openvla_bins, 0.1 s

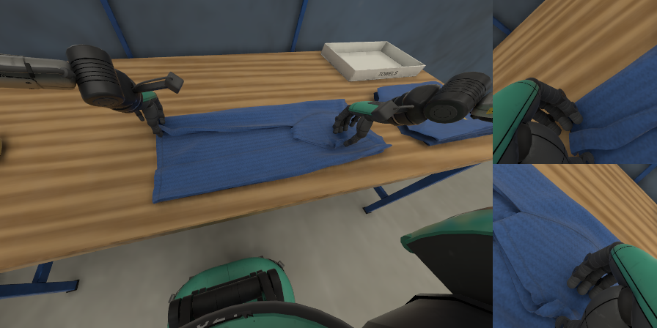R 280 -82 477, -7 55 84, -25 -82 51, 34, tips 15 22 125, 21 71 125, 4 72 126, -12 72 121, -28 74 109. L -243 -106 460, -7 55 83, 25 81 -52, 35, tips 15 -22 124, 21 -72 125, 4 -72 125, -12 -72 121, -28 -74 109. Base. Head -15 42. Camera 370, 7 -55 -83

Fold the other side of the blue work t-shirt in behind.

128 128 128 128 128 128 91 128 128 128 128 128 128 128 128 128 128 128 128 128 128 128 128 128 128 128 128 128 92 128 128 128 128 128 128 128 128 128 128 128 128 128 128 128 128 128 128 128 128
